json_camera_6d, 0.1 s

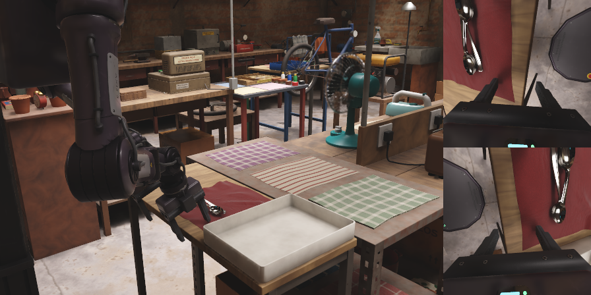R -72 204 1079, 31 83 47, 75 -52 42, 76. L -173 172 1195, 31 82 48, -75 52 -41, 76. Base. Camera 526, -3 -95 -30
{"right": {"position": [-0.072, 0.204, 1.079], "rotation": [-0.587, -0.227, 0.777, 0.749, -0.516, 0.415], "gripper": 0.076}, "left": {"position": [-0.173, 0.172, 1.195], "rotation": [0.587, 0.226, -0.777, -0.747, 0.521, -0.412], "gripper": 0.076}, "base": [0.000, 0.000, 0.000]}

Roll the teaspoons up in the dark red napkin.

{"right": {"position": [-0.072, 0.208, 1.080], "rotation": [-0.587, -0.227, 0.777, 0.749, -0.516, 0.415], "gripper": 0.076}, "left": {"position": [-0.173, 0.175, 1.196], "rotation": [0.587, 0.226, -0.777, -0.747, 0.521, -0.412], "gripper": 0.076}, "base": [0.000, 0.000, 0.000]}
